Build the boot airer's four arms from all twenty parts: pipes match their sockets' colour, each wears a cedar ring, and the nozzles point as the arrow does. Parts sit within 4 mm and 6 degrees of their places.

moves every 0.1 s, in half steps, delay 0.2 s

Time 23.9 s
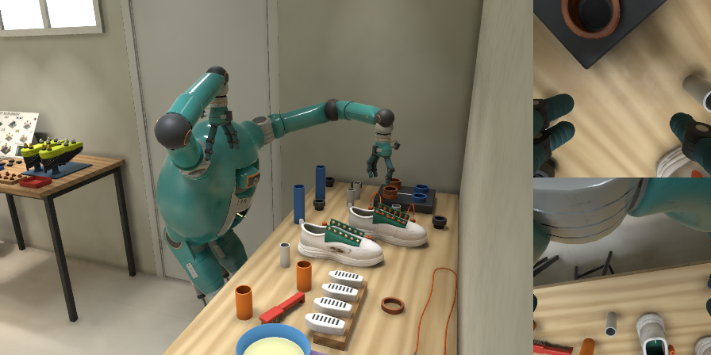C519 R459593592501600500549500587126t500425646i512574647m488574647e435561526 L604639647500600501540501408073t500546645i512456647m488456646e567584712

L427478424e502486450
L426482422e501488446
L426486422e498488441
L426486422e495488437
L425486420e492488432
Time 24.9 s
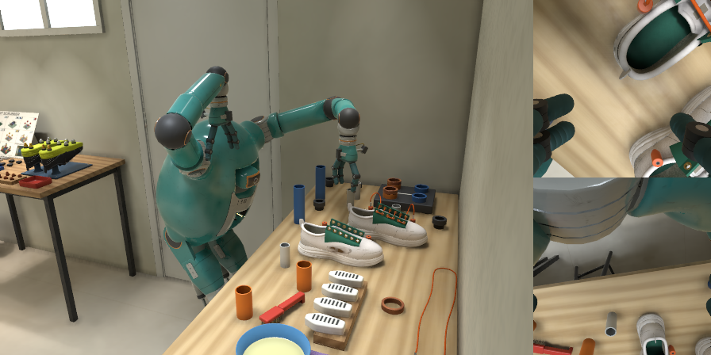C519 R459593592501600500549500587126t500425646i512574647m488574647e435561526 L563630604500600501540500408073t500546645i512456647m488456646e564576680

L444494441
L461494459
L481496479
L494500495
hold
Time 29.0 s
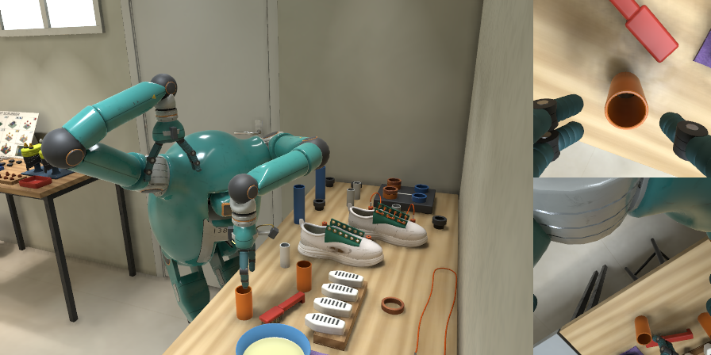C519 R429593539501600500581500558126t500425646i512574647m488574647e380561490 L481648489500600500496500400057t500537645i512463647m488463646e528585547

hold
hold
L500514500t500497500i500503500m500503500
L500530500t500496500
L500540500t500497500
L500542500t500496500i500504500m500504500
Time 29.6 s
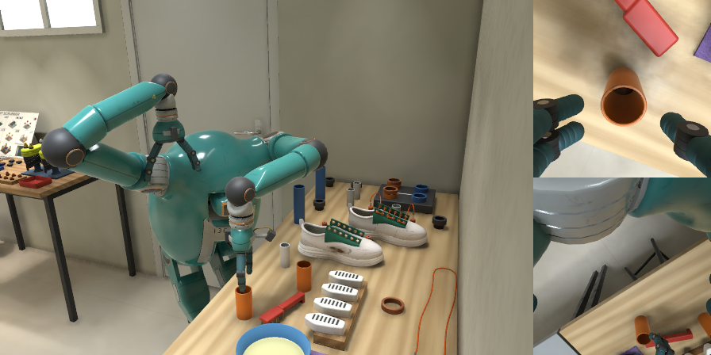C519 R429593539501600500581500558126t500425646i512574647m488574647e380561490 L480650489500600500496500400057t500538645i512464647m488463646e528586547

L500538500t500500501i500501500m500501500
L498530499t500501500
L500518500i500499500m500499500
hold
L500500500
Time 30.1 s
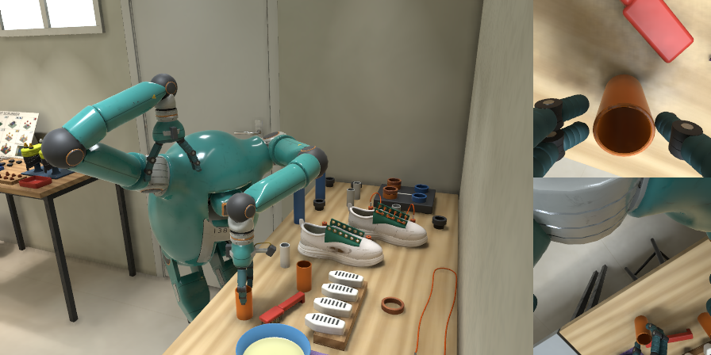C519 R429593539501600500581500558126t500425646i512574647m488574647e380561490 L480660489500600500496500400051t500534646i512467647m488467647e528592546

hold
Lt500496500i500505500m500504500
Lt500495500m500505500
L500500500500498500500t500495500i500505500
Lt500495500i500505500m500505500
L500500500500500500500t500495500i500505500m500505500
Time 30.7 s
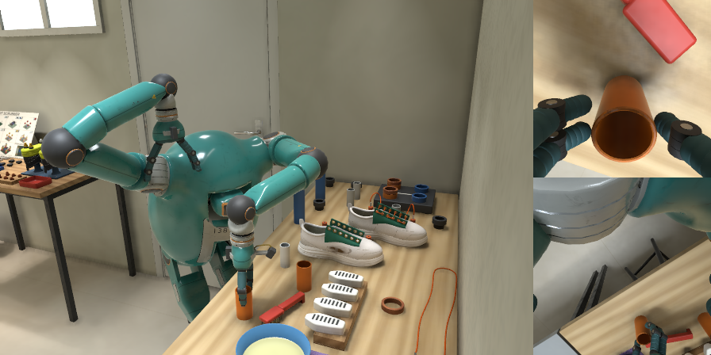C519 R429593539501600500581500558126t500425646i512574647m488574647e380561490 L480661489500600500496500400046t500532646i512470647m488469647e528592546

Lt500495500i500506500m500505500
Lt500500499i500506500m500501500
Lt500497499i500502499m500502499
Lt500491497i500505498m500506498
L502496501t500488497i500505498m500507498
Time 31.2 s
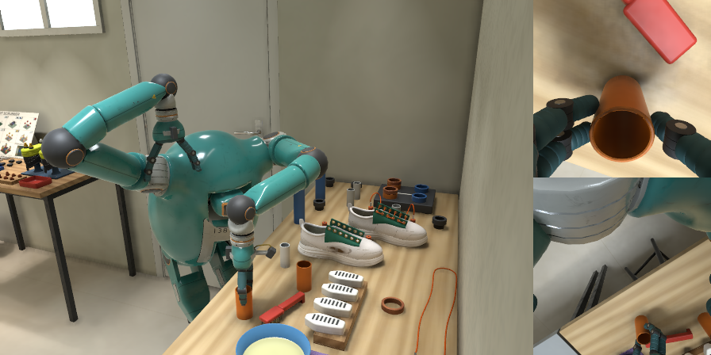C519 R429593539501600500581500558126t500425646i512574647m488574647e380561490 L480661489500600500497500400039t500530646i512475647m488473647e528592546

L505474507
L512452516i500506499
L532446541500496500500i500507498
L550452565500494500500m500508498
L559454578500494500500t500490498i500508498
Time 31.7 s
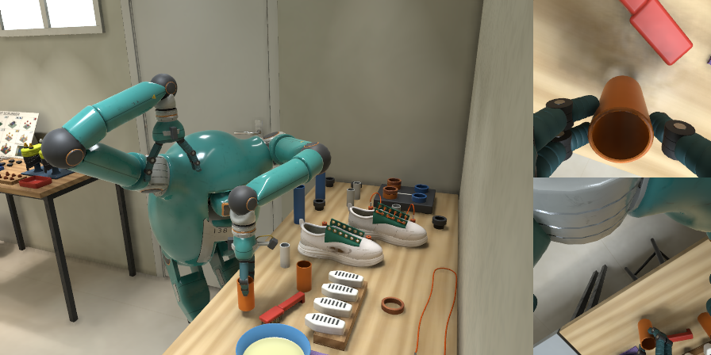C519 R429593539501600500581500558126t500425646i512574647m488574647e380561490 L482654492500600499497499400037t500528645i512475647m488473646e530589547

L562456581503492499500t500488497i500509498m500509498
L561458583503492499500t500487497m500510498e574462565
L561460583502492501500e571466570
L562460581502492501500e567472577
L562458581503492499500e560474580
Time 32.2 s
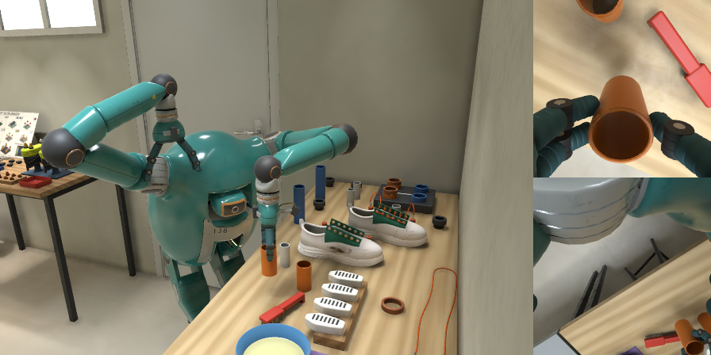C519 R429593539501600500581500558126t500425646i512574647m488574647e380561490 L498642513500600499504499400036t500527645i512475647m488473646e552579562

L562460581501492498500e554474586
L562460581501494498500e550476593
L562460581503494499500
L562464581503492499500
L564466582501492498500
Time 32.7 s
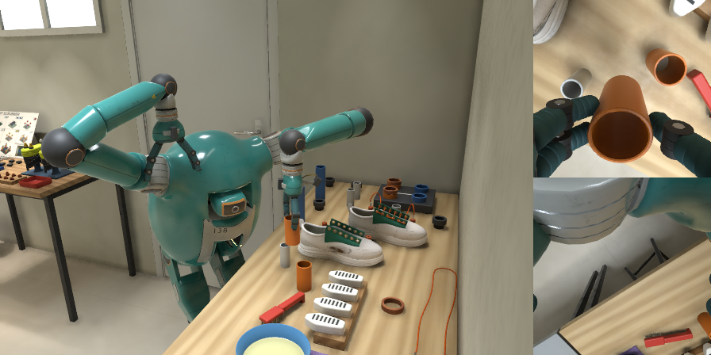C519 R429593539501600500581500558126t500425646i512574647m488574647e380561490 L515630536500600499511499401036t500527645i512475647m488473646e568571586

L563470584500492500500
L563478587502492501500
L563482587503492499500e510504621
L564486585501492498500e498506621
L566486586501492498500
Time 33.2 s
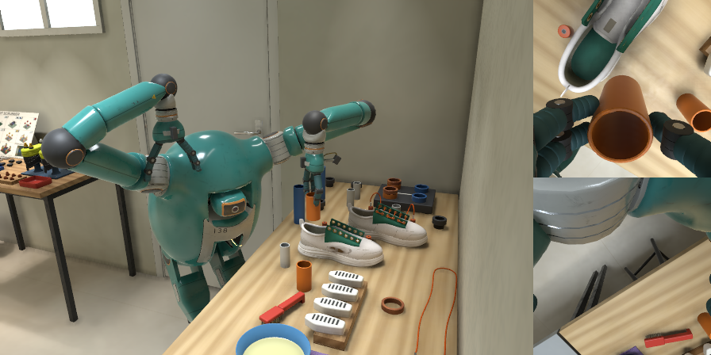C519 R429593539501600500581500558126t500425646i512574647m488574647e380561490 L533623560500600499519499402036t500527645i512475647m488473646e577571616

L565488588503492499500
L565490588503492499500
L564492585501492498500
L564492585501492498500
L565494588501492498500
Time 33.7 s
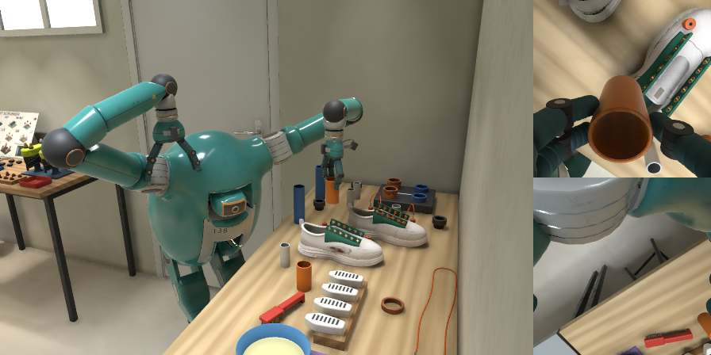C519 R429593539501600500581500558126t500425646i512574647m488574647e380561490 L551619584500600500526500404036t500527645i512475647m488473646e574575651

L565496588500492500500e447530585
L566496586502492501500
L566498586501492498500
L563502587501492498500e442508554
L563502587501492498500e439492546
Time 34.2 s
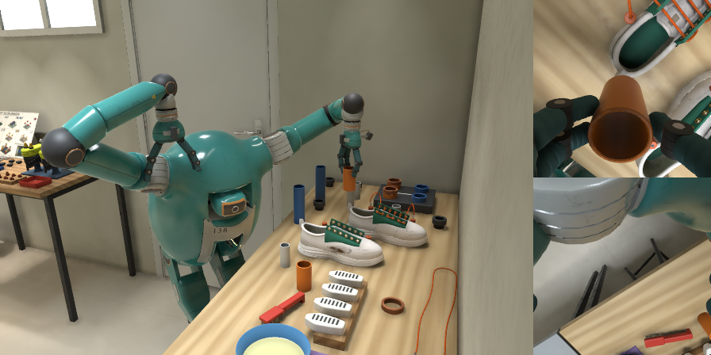C519 R429593539501600500581500558126t500425646i512574647m488574647e380561490 L569618608499600499534500406036t500527645i512475647m488473646e560583677

L566504586501492498500e448490535
L566508586501492498500
L564514585501492498500
L564516585501492498500
L564518585501492498500
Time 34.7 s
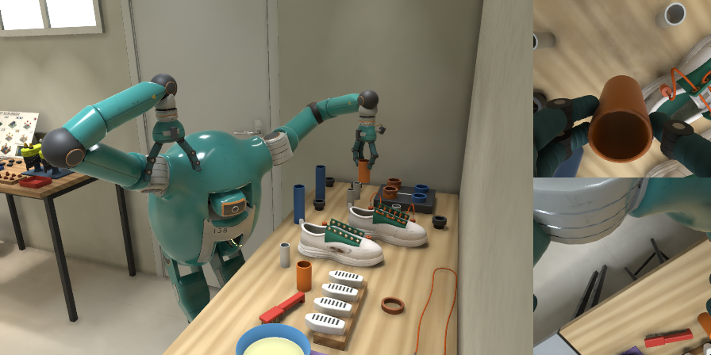C519 R429593539501600500581500558126t500425646i512574647m488574647e380561490 L587620632500600499541500409036t500527645i512475647m488473646e545583689

L565520583501492498500e486486504
L565520583500492500500e497488498
L564520585501492498500e507496495
L565520583501492498500e516502493
L565520583501492498500e523502488
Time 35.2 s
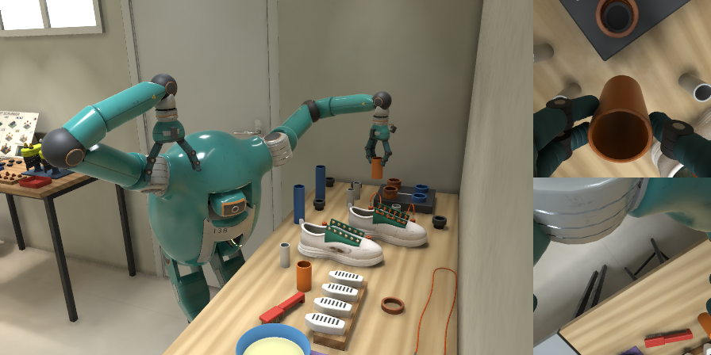C519 R429593539501600500581500558126t500425646i512574647m488574647e380561490 L604625654499600499547500412036t500527645i512475647m488473646e541581691

L565520583501492498500e531502481
L567522584501492498500e540504474
L566522582501492498500e548506468
L562520577500494500500
L550520558500496500500
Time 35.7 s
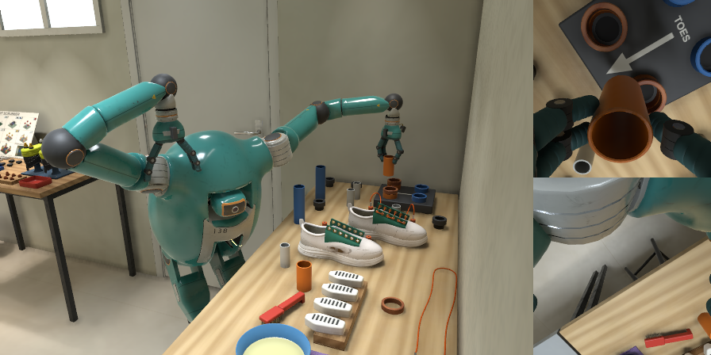C519 R429593539501600500581500558126t500425646i512574647m488574647e380561490 L623632680500600500555500416036t500527645i512475647m488473646e548582687

L536518539501496498500
L520510518
hold
hold
hold
